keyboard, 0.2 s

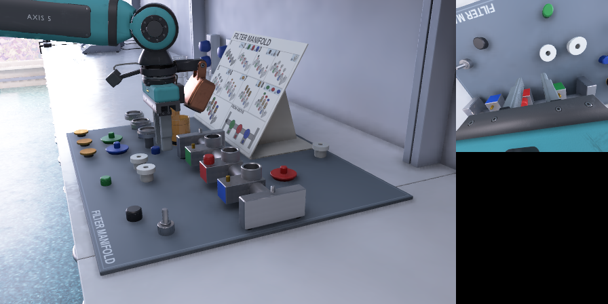R -135 284 836, 0 100 0, -39 0 92, 36. Base. Camera 391, -1 35 94, 100 2 0

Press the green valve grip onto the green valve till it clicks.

> a43 f13 w4
